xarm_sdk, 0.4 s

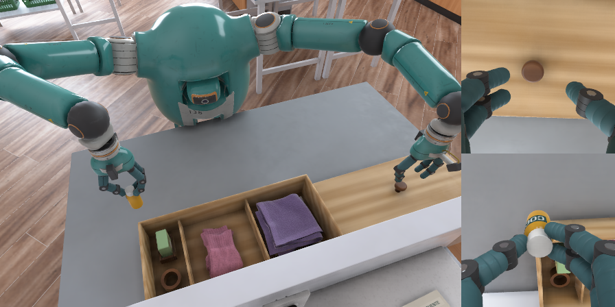R 476 -258 179, 0 0 -100, -5 100 0, 14, tips 0 -17 145, 12 14 147, -12 15 146. L 587 484 111, 0 0 -100, 4 -100 0, 53, tips 0 36 146, 12 -35 147, -12 -35 146. Base. Camera 934 -76 767, -65 12 -75, 24 97 -5
right.set_servo_cartesian([476.3, -258.4, 179.3, 179.9, 0.2, -177.2])
right.set_gripper_position(98)
right.move_thumb(0.0, -17.0, 145.1)
right.move_index(11.5, 14.0, 146.9)
right.move_middle(-11.5, 15.2, 146.3)
left.set_servo_cartesian([587.1, 484.4, 110.6, -180.0, 0.0, 2.6])
left.set_gripper_position(358)
left.move_thumb(0.0, 35.6, 145.5)
left.move_index(11.5, -34.6, 146.9)
left.move_middle(-11.5, -34.6, 146.4)
base.move(0.0, 0.0, 0.0)

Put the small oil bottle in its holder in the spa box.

right.set_servo_cartesian([582.5, -228.9, 183.5, 180.0, 0.8, -177.2])
right.set_gripper_position(4)
right.move_thumb(0.0, -4.3, 140.1)
right.move_index(11.5, 3.2, 142.8)
right.move_middle(-11.5, 6.4, 143.3)
left.set_servo_cartesian([586.9, 484.5, 110.6, -180.1, 0.0, 2.6])
left.set_gripper_position(361)
left.move_thumb(0.0, 35.8, 145.5)
left.move_index(11.5, -34.6, 146.8)
left.move_middle(-11.5, -35.3, 146.3)
base.move(0.0, 0.1, 0.0)
